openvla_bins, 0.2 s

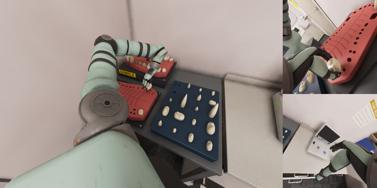R 433 -18 -45, 6 70 71, 85 -41 33, 81, tips 13 -10 103, 18 89 104, 3 90 105. L 42 -55 630, 5 70 72, 60 -60 54, 44, tips 13 -10 104, 20 -67 105, 5 -67 105. Base. Head 58 44. Camera 468, -5 -70 -71

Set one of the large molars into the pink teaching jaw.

128 128 128 128 128 128 255 128 128 128 128 128 128 128 128 128 128 128 128 128 128 128 94 127 126 128 128 128 128 128 128 128 128 128 128 128 128
